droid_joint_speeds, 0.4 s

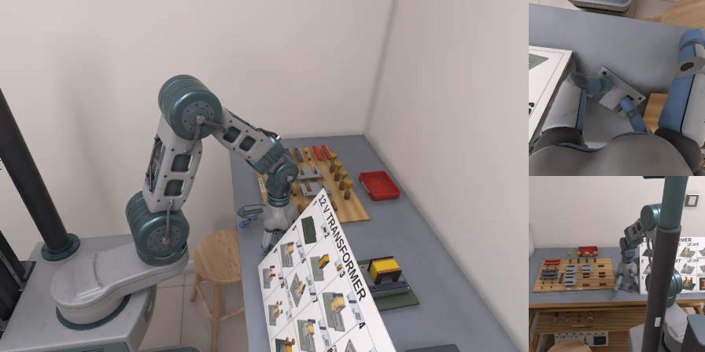R joints -19 -2 15 128 0 37 -31, 505 158 17, 1 0 -100, 63 77 0, 26, tips 0 -23 155, 117 0 143, 0 21 155, -119 0 143. Torso joints 578. Base. Camera 355 -507 764, 13 79 -60, 99 -15 2

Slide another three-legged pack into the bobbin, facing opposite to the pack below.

[-0.09, -0.10, -0.29, 0.41, 0.00, -0.13, -0.06, 0.81, 0.000, -0.004, 0.003, -0.006, 0.000, 0.005, 0.000, 0.011, 0.004, 0.008, 0.000, 0.006, 0.001, 0.000, 0.000, 0.000]
